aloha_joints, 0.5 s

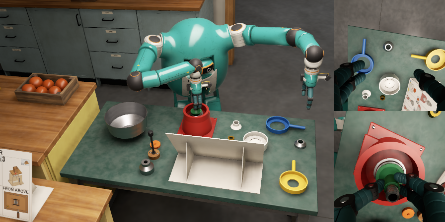R joints 101 45 -70 131 87 -95 102, 331 -54 892, 5 -4 -100, 100 8 4, 14, tips 0 -15 144, 12 15 146, -12 17 146. L joints 107 74 -68 62 -85 104 -2, 584 421 1031, -1 1 -100, 96 -27 -1, 81, tips 0 50 146, 12 -49 147, -12 -48 147. Torso joints 423. Base. Camera 1942 -259 2101, -80 3 -60, 10 99 -9
[1.874, 1.292, -1.190, 1.082, -1.483, 1.808, -0.037, 0.64, 0.000, 0.050, 0.146, 0.012, -0.049, 0.147, -0.012, -0.048, 0.147, 1.764, 0.790, -1.227, 2.278, 1.521, -1.652, 1.784, 0.11, 0.000, -0.015, 0.144, 0.012, 0.015, 0.146, -0.012, 0.017, 0.146, 0.423, 0.000, 0.000, 0.000]

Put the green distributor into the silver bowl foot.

[1.872, 1.292, -1.190, 1.082, -1.483, 1.806, -0.037, 0.65, 0.000, 0.050, 0.146, 0.012, -0.049, 0.147, -0.012, -0.049, 0.147, 1.743, 0.784, -1.247, 2.277, 1.486, -1.642, 1.783, 0.00, 0.000, 0.005, 0.135, 0.012, -0.001, 0.139, -0.012, -0.001, 0.139, 0.423, 0.000, 0.000, 0.000]
